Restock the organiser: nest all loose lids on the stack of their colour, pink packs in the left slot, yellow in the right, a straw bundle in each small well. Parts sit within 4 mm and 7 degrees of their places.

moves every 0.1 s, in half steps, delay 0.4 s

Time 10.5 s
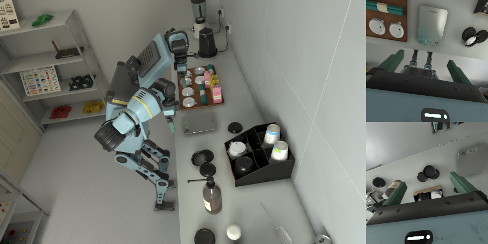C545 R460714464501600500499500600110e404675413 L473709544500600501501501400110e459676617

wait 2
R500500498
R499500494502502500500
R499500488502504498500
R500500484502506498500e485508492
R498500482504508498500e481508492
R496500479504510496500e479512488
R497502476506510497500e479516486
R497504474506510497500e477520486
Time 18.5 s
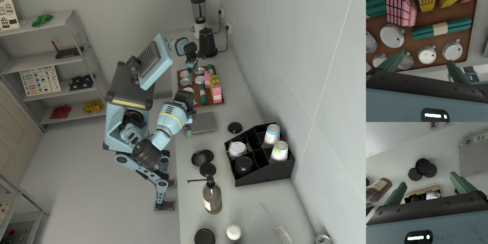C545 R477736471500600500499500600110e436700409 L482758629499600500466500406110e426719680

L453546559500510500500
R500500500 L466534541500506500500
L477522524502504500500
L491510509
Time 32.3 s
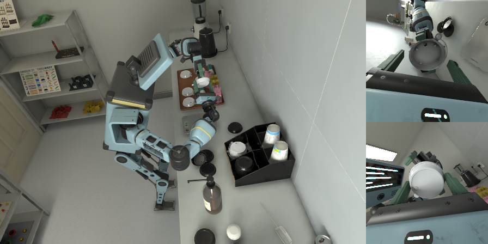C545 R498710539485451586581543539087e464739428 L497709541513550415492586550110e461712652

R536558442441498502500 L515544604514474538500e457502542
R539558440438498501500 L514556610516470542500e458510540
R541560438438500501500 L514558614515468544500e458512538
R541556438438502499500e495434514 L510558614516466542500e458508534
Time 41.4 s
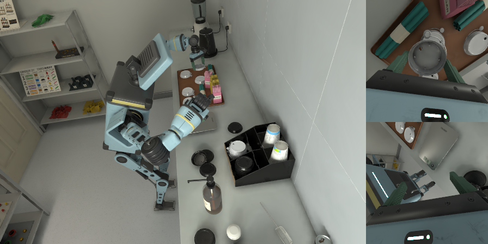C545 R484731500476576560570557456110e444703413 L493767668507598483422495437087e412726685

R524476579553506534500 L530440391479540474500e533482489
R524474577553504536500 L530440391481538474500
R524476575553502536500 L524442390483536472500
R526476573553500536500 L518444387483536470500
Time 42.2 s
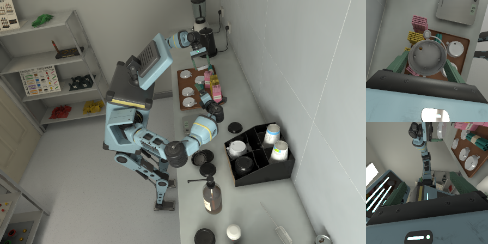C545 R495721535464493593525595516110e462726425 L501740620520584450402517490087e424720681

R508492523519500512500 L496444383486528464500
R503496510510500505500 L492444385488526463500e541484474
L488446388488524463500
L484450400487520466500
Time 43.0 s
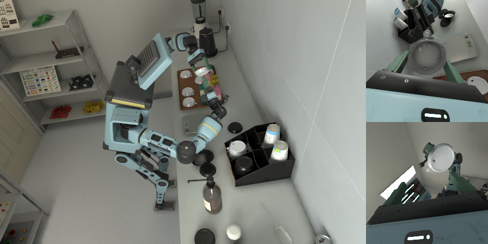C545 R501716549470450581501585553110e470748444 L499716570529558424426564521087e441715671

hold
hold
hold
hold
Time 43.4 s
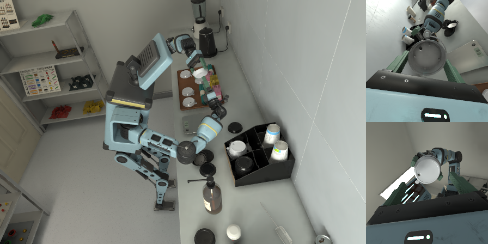C545 R501716549470450581501585553110e470749444 L497710559530550419438575523087e447714666

R498496504500500500497
R495492510500500500496
R492488519
R489484527
R487478531500502502500e509490511
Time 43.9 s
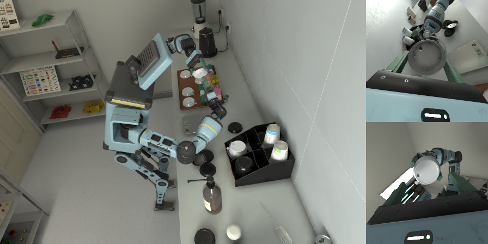C545 R501716549470450581501585553109e470748444 L497710559530550419438575523087e448713666

R484476533 Le496494504
R485478531
R487480527502500500500 L500498500
R492486521
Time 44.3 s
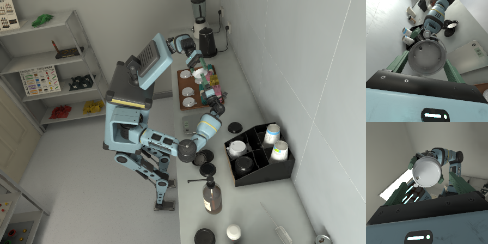C545 R499713554470450581501585553106e471748446 L497710559530550419438575523087e448713666

R494492515
R497494510
R497496506
hold
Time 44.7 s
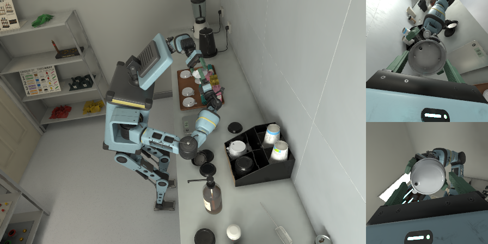C545 R496708560470449581500585553106e473746449 L497710559530550419438575523087e447713666

hold
R500500500500500500497
R500500500500500500496
hold
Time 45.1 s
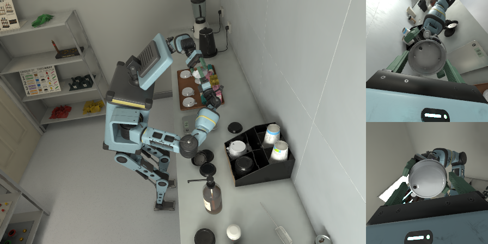C545 R495707562471449581501585553106e474746451 L497710559530550419438575523087e447713666

R500500500500500500497
hold
R500500500500500500497
hold
R500500500500500500497
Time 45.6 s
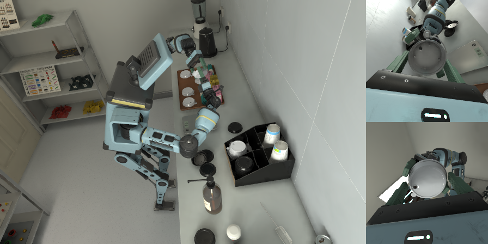C545 R495707562471449581501585553102e474746451 L497710559530550419438575523087e447713666

hold
R500498500500500500497
hold
hold
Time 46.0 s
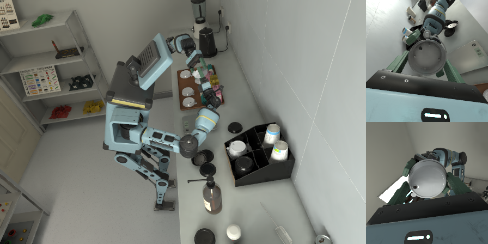C545 R495707562471449581501585553096e474746451 L497710559530550419438575523087e447713666

hold
hold
hold
hold
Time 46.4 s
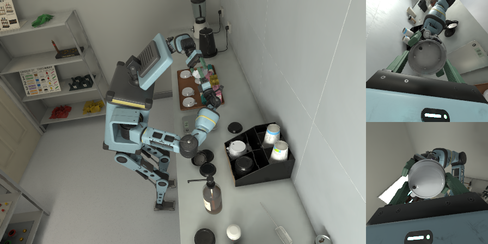C545 R495707562471449581500585553090e474746451 L497710559530550419438575523087e447713666

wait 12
L500502500500500500523
hold
R500500500500500500497
hold
R500504498 L498496504
R503506492 L495492512
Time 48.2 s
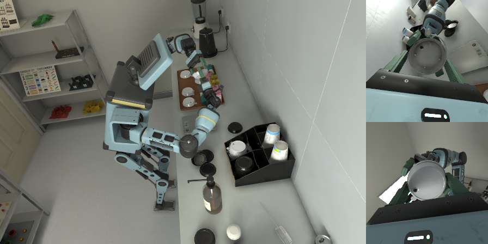C545 R495707562471449581500585553090e474746451 L497710558530550419438575523101e447713666

R508514479494500497500 L492488523
R516524465487502493500 L486486537502500502500
R523534450477502486503 L481492550510498505500
R529546437464502480500 L475504562521498510500
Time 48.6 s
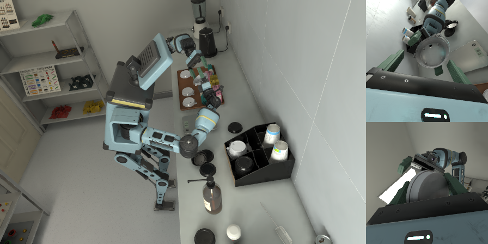C545 R495707562471449581500585553087e474746451 L497709559530550419438575523110e447713667

R534552427456502475500 L472524571532496518500
R536556421451502471497e483420454 L472546577542494523500e477482510
R541560418447500468500e483420466 L469562581549492527500e481478506
R541558416447498468500e484430478 L465566583553492528500
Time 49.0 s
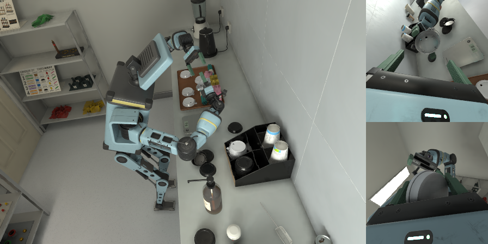C545 R499713553468463587508591542090e472742444 L493708568530555422436572527110e442713670

R541558418447498470500 L463566583555492528500
R541560414445498470500 L463566585558490526500
R541560414445496470500 L465562581554490524500
R543558412447494470500 L466554573548492521500
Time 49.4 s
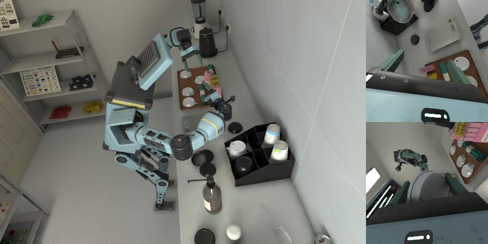C545 R507725535466504594528596506087e468726434 L487718585521581445424549543110e437710673

R543556412447494470500e499460512 L474540558539494516500
R544556410445494472500e498456516 L484526539527496511500
R542554408445492472500 L490514519515498506500
R544554408447490472500 L495506508
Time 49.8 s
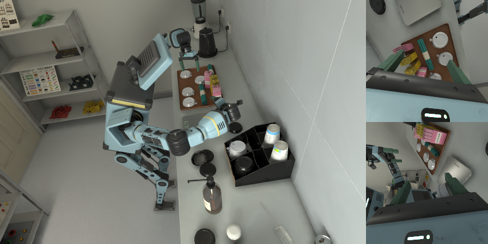C545 R516738516470548582549582470087e466715433 L479731603507598483415515550110e436708673

R546554406444490474500
R544550406444490476500
R542546412448490476500
R538540422454490479500
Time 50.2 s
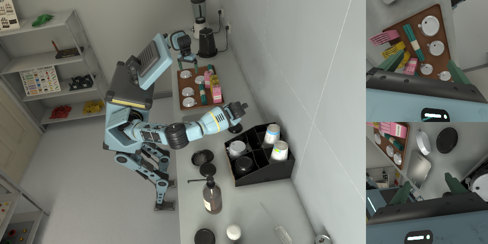C545 R526750496480582554565552445087e466706435 L476736611500600500413501549110e437708672

R531532439463492484500e504486517
R520522462475494489500e503492510
R510510481485496494500e500498504 L500500500
R505504494e501496506
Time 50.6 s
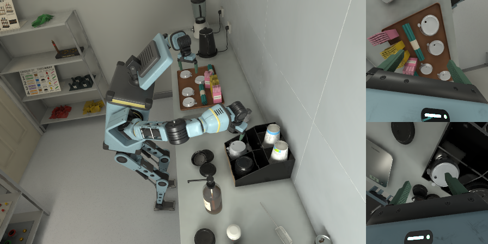C545 R535760475494598517575516435087e466703438 L476736611500600500413500549110e437708672

Re502500504
hold
hold
hold
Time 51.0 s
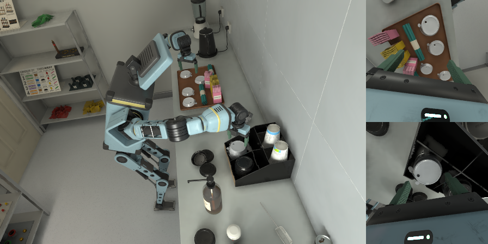C545 R539764467500600500578500437087e467701440 L476736611500600500413500549110e437708672

R500508500
R500516500
R500526500
R500532500
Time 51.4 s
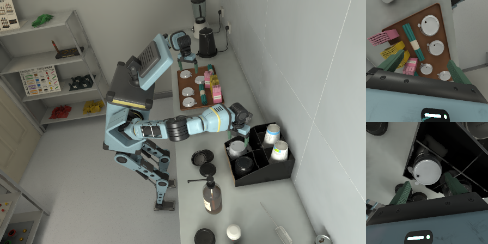C545 R539764468500600500578500437087e467701441 L476736611500600500413500549110e437708672

R500536500
R500532500
R498526500
R500518500
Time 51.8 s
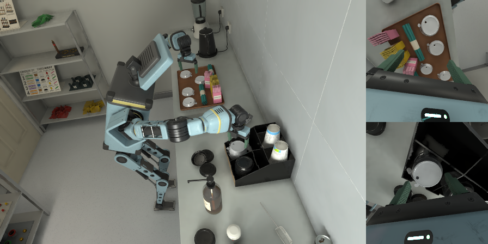C545 R539768468500600500578500437087e467703441 L476736611500600500413500549110e437708672

R500510500
R500506500502500500515
R500504500
hold
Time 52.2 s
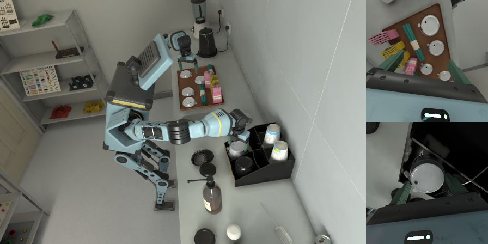C545 R539775468500600500578500437087e468706440 L476736611500600500413500549110e437708672

hold
hold
hold
R500492500 L501504508500492502500e492494503
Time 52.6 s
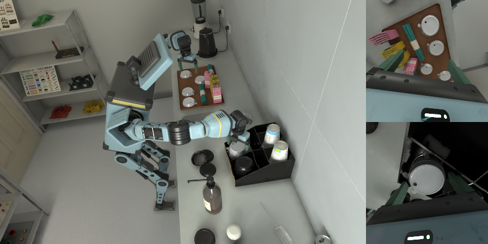C545 R539776468500600501578501437102e468707440 L476736611500600500413500549110e437708672

R500482502 L502510518500484502500e485502510
R501466514498502498500 L505518533500472502500e480512514
R501458528500506496500 L505526547500460504500
R503450551502510496500 L506532561498450504500
R506442573505514494505 L503532569500444504500
R508452595505518492500 L500536572499440506500
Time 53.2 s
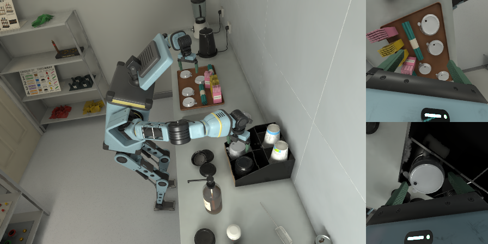C545 R539774468500600501578501437102e468706440 L476737612500600500410500544110e435708673

R509470608505520490500 L498536572501440506500
R509496610507520491500e512488554 L494536572501442506500
R509522606509518491500e514498554 L492536572501440506500
R508552597509518491500 L491536569503440506500e454518515
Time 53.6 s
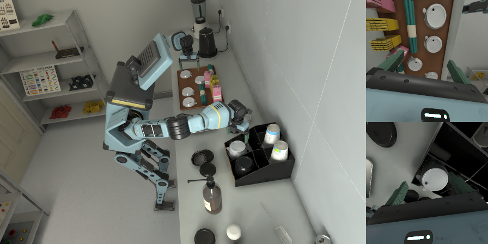C545 R540763478503600502573499432107e468700445 L477743625497600498400497509110e428714678

R506570593507516491500 L489534569503440506500
R506574579507514493500 L485534569503442506500
R505572567507512495500 L483538567503442508500
R505546547504508496500 L481536564505440509500
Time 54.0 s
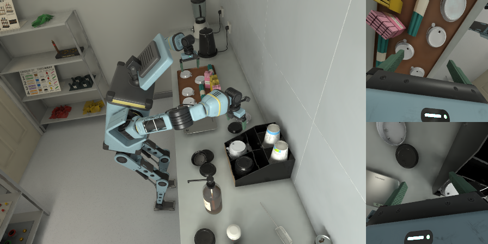C545 R542762501511599506562498422107e472698456 L476751640493600496407492464110e418720683

R503528528502504498500 L479536564505440509500
R501512512502502498500 L477534562505442507500
L478534560507442507500
R500500500 L476534556507442509500
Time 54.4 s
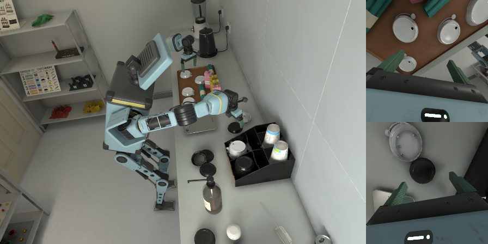C545 R543777519517598509553499415107e476704467 L473759655490599495432489427110e409723685

L472536551507440509500
L472536551507440509500
L474534552507444509500
L479532548507450509500e484510500
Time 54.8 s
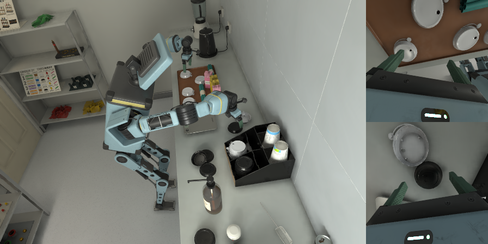C545 R543781523518598510551500414107e477706470 L469767669487599494472490405110e401726686

L483528542507456507500e490508499
L491518531506468505500e494504497
L496510522504480502500e498500498
Le500500498
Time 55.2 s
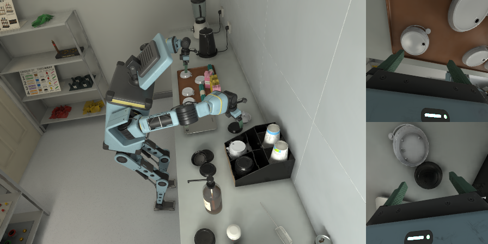C545 R543781523518598510551500414107e477707470 L463775681483598492517495402110e395728686

L500502502
L500500500500500500500
hold
R500500500500500500497
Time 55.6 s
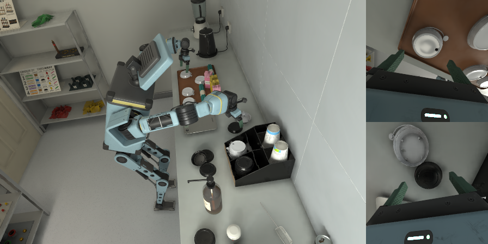C545 R544780523518598510551500414107e477707469 L461779688481598491541500409110e394729686

R500506500
R500514500
R500526500
R502534498
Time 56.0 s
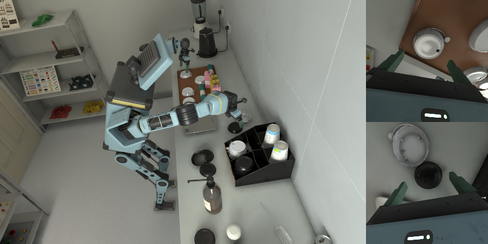C545 R544781523518598510551500414107e477707469 L461780688481598491542500409110e394729686

R500538498
R500538500
R500530500
R500524500
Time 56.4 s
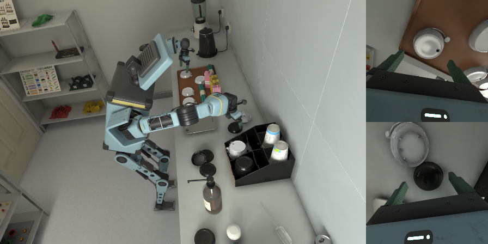C545 R544785523518598510551500414104e477708470 L461780688481598491542500409110e394729686

R500514500
R500508500
R500504500
hold
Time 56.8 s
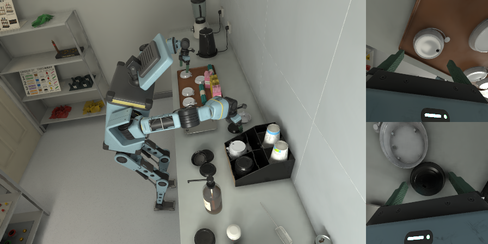C545 R544792523518598510551500414104e478713470 L461780688481598491542500409110e394729686

R500500500500500500497
R500500500500500500496
hold
R500500500500500500497
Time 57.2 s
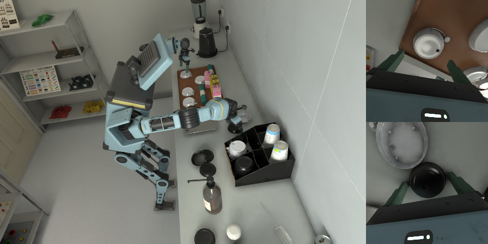C545 R544794523518598510551500414104e479714470 L461780688481598491542500409110e394729686

hold
R500500500500500500497
hold
hold
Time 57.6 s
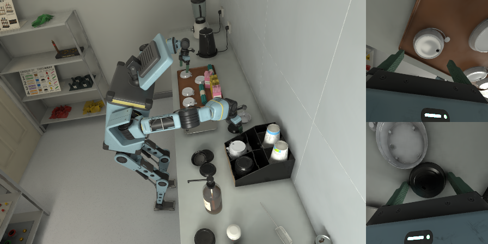C545 R544794523518598510551500414097e479714470 L461780688481598491542500409110e394729686

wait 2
R500492500
R500482500
R501466494
R500450484
R502432466
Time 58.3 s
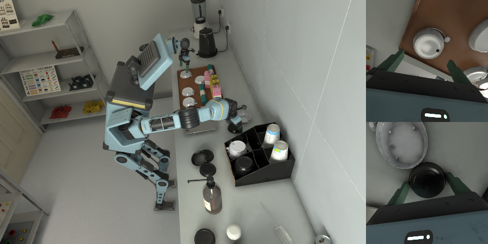C545 R544794523518598510551500414094e479714470 L461780688481598491542500409110e394729686

R501422452500500502500
R500416440
R499414432e475454451
R500414424e471458447
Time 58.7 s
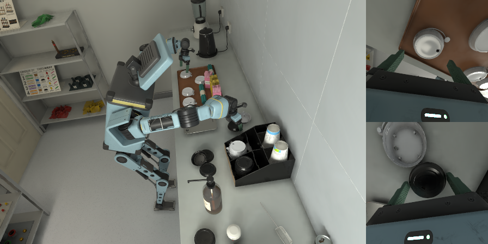C545 R544787522518598510551500414094e478710468 L461780688481598491542500409110e394729686

R500422420e471466449
R501438412e473476449 L500500500
R502454404
R501476396
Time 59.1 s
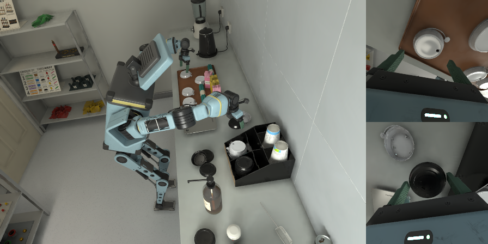C545 R544769509518598510551500414094e473701458 L461780688481598491542500409110e394729686

R502494390
R500504385
R500510385
R500514385500498500500e477516453
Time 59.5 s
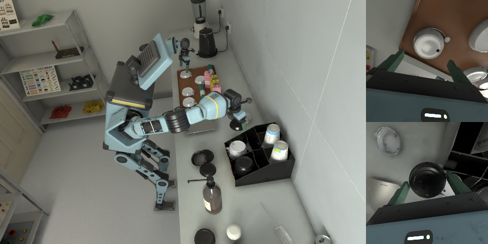C545 R544755490518598510551500414094e467695446 L461779688481598491542500409110e394729686

R500514389e478516459
R501512400e480518466
R501512414e488516477
R500510440
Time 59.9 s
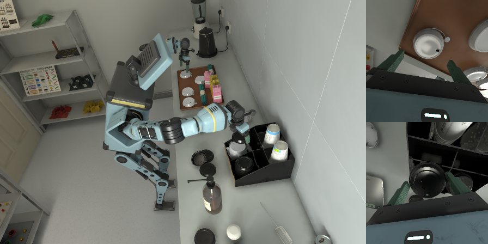C545 R544755465517598511551500414094e461698433 L461779688481598491542500409110e394729686

R500504462
R500502482
hold
hold
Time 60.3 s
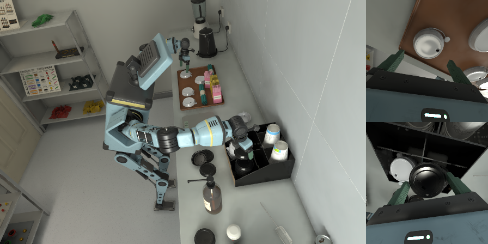C545 R543758443517598511552500414094e458702426 L461779688481598491542500409110e394729686

hold
R500506500
R498514500
R496526498500500498500
